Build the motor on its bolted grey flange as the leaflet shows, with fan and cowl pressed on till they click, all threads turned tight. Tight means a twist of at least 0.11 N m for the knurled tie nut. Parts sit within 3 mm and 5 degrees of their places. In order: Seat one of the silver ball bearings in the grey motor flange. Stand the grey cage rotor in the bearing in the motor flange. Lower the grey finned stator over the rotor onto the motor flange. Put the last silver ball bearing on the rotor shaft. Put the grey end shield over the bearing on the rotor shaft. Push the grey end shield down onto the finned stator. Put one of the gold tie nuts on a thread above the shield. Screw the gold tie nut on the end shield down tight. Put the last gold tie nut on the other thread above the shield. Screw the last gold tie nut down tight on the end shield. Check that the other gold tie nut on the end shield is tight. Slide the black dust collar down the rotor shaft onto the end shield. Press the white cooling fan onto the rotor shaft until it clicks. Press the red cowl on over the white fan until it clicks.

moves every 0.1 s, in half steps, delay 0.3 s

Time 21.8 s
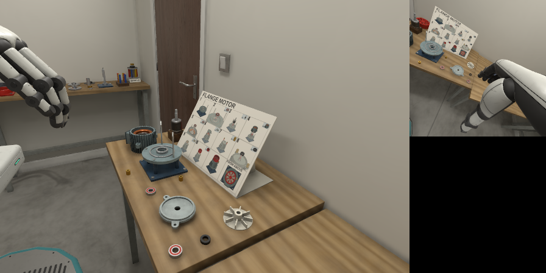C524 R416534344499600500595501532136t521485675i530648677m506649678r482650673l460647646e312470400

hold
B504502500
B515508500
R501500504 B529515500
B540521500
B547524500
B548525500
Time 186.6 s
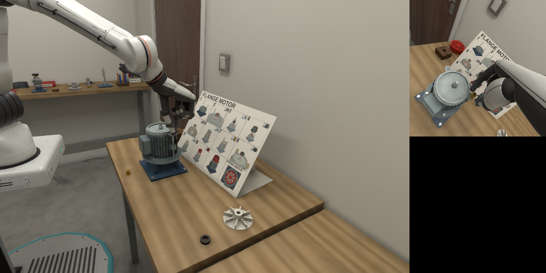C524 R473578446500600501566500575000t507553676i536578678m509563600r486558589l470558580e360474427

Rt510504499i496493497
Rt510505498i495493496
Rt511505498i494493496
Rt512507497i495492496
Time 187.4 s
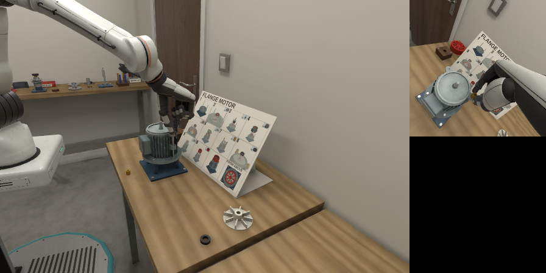C524 R473578446499600501566500575000t514552677i527580678m509563600r486558589l470558580e360474427

Rt503495500i499504500
Rt502495500i499505500
Rt496497500i503503500
Rt489501500i509499500
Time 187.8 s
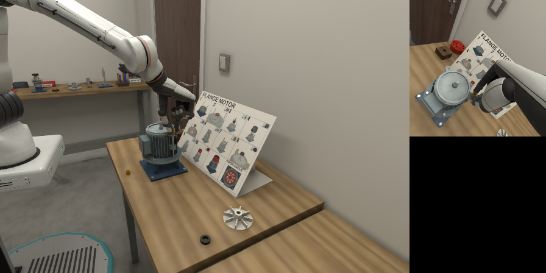C524 R473578445500600501566500575001t520550677i523581679m509563600r486558589l470558580e360474427

Rt485506500i513494500
Rt488508500i512493500
Rt496509500i504492499
Rt505510499i498490497
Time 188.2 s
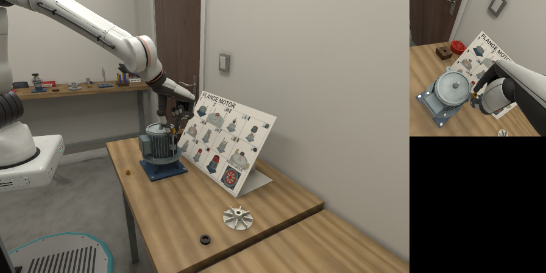C524 R473578446499600501566500575007t517545677i526585679m509563600r486558589l470558580e360473427

Rt509511498i494486496
Rt510506500i495491498
Rt509504500i496493498
Rt510504499i496493497
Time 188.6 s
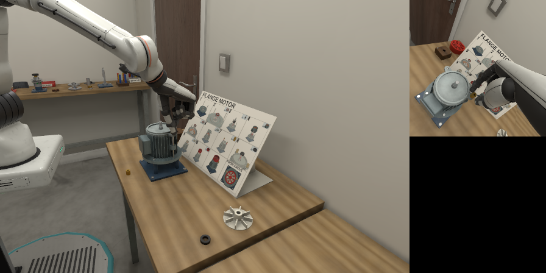C524 R473578446499600501566500575000t508555677i536577678m509563600r486558589l470558580e360474427

Rt510505498i496493496
Rt511505498i495493496
Rt511506497i495492496
Rt512507498i495491497
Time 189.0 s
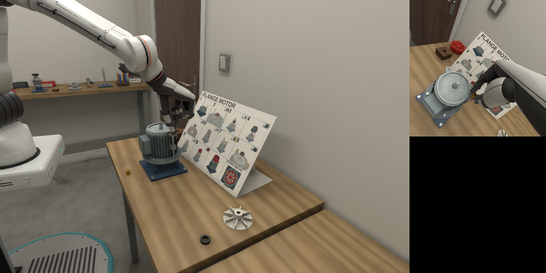C524 R473578446499600501566499575000t510555677i532577679m509563600r486558589l470558580e360474427

Rt512509497
hold
Rt505499500i499501500
Rt504496500i499504500
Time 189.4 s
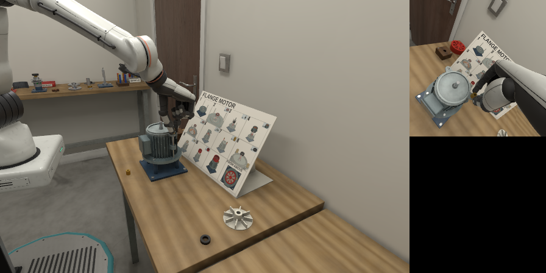C524 R473578446499600501566500575000t515551676i526580678m509563600r486558589l470558580e360474427

Rt503495500i499505500
Rt498497500i501503500
Rt491500500i507500500
Rt486504500i512496500
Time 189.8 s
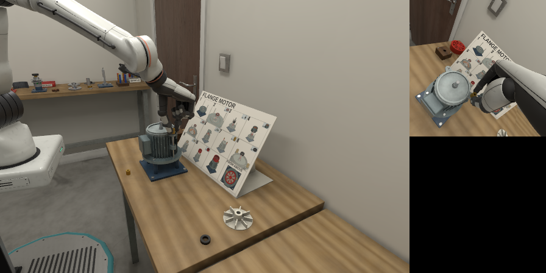C524 R473578446500600501566500575002t520549677i523581679m509563600r486558589l470558580e360474427

Rt486507500i512493500
Rt493508500i507493499
Rt501509499i500491498
Rt508511499i495488497
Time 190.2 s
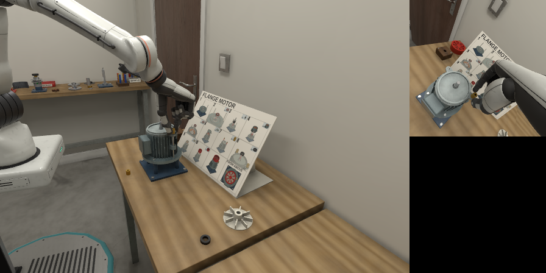C524 R473578446499600501566500575006t514546677i530583679m509563600r486558589l470558580e360473427

Rt509510499i494488497
Rt509505500i496492498
Rt509504499i497493497
Rt510504499i497493497
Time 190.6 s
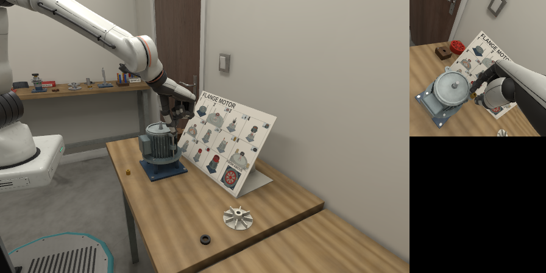C524 R473578446499600501566500575000t509556676i535576678m509563600r486558589l470558580e360473427

Rt511504498i496493496
Rt511505498i495492496
Rt512506498i495492496
Rt511507498i496491497
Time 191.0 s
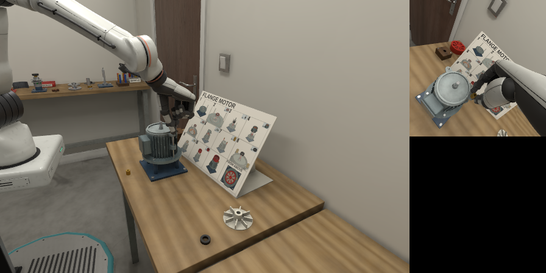C524 R473578446499600501566500575000t510555677i532577679m509563600r486558589l470558580e360474427

Rt510509497i497490496
Rt509510497
Rt505507498i500492497
Rt503499499i501500499
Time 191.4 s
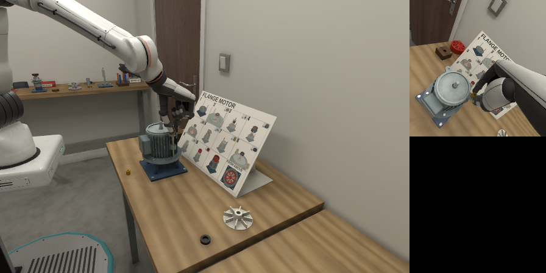C524 R473578446499600501566500575000t515552677i526580679m509563600r486558589l470558580e360474427

Rt502494500i501505500
hold
hold
Ri499501500
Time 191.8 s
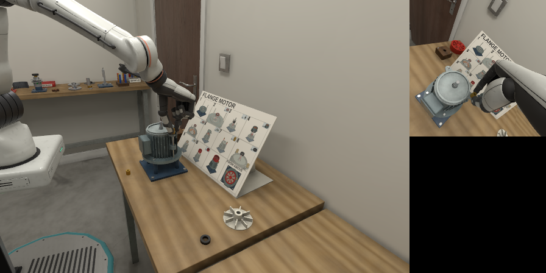C524 R473578446500600501566500575001t518550676i523581678m509563600r486558589l470558580e360474427

hold
Ri500501500
Rt500501500i499501500m500500502r500500502l500500501
Rt501501500i499502500m499499505r500499504l500499502
Rr500499504l500500502
Rt501505500i500495500r500499503l501498503
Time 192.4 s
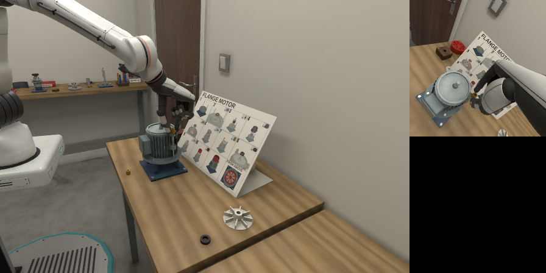C524 R473578446499600501566500575008t520545677i523585678m509563600r486558589l470558580e360473427

Ri500495500
Rt500505500i500494500
Rt500499500i501494500l500500501
Rt500503499i500497499
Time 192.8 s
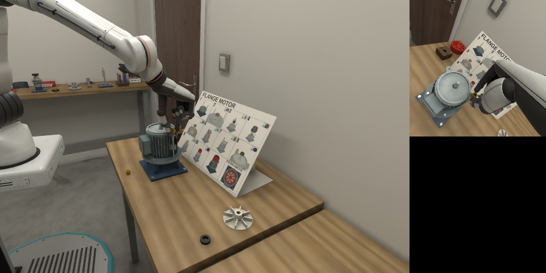C524 R473578446499600501566500575006t521546677i522586678m509562605r486557593l469557583e360474427

Rt500507498i501494498m500500498r500501497l500500498
Rt501512497i501491496m500500495r500500496l501501496
Rr500500496
Rt501512497i502490497m500500495r500500496l501501496
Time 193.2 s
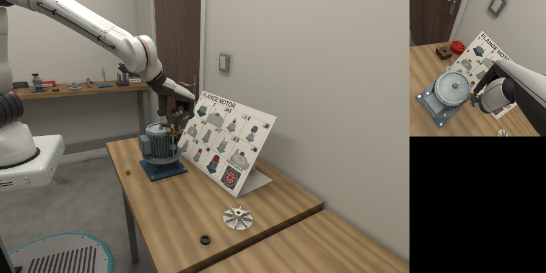C524 R473578446499600501566500575003t521548677i523581679m509562605r486557594l470556585e360473427

Rm500500496r500500496l501501497
Rm500500496r500500496l501501497
Rt501511497m500500496r500501496l500501497
Rm500500496r500501496l500501497
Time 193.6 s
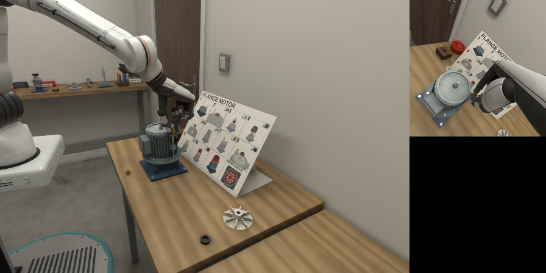C524 R473578446499600501566500575001t521549677i523581678m509563599r486557588l470557579e360474427

Rm500500496r499501496l500501497
Rm500500496r499501496l500501497
Rm500501496l500501497
hold
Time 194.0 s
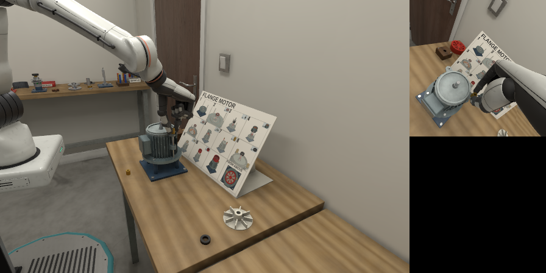C524 R473578446499600501566500575001t521549677i523581678m509563594r486558584l470558575e360473427

Rm500501498r500502499
hold
hold
hold
hold
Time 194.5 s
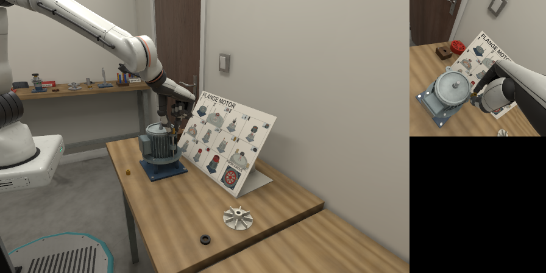C524 R473578446499600501566500575002t521549677i523581678m509564589r486560580l469559572e360473427

hold
Rt501506498i501494498m500500502r500500501l500500501
Rt500496500i500504500m500500503r500499503l500499502
Rt498495500i501505500m500499504r500499504l501499503
Rt494497500i506503500m500499504l501499503
Rt489502500i511498500r500500503
Rt487507500i512494500m500500502l500500502
Rt490508500i508493500m500500502r500499502
Rt498509500i502492499r500499502l501500502
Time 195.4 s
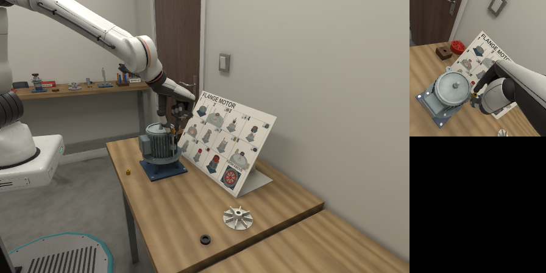C524 R473578446499600501566500575007t520545677i524584678m509564593r486559583l469558575e360474427

Rt506510499i497490498m500500502
Rt509511499i494489497
Rt510505499i495493498r500500501
Rm500500501
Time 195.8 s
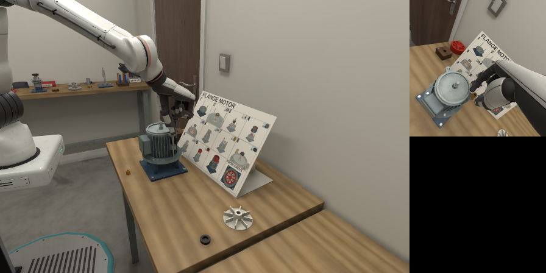C524 R473578446499600501566500575000t506553677i537577678m509563596r486558586l469558577e360473427

Rt510505499i496494497l500500501
Rt511506498i496494497r500500501
Rt511507498i495493497
Rt512507497i495492496
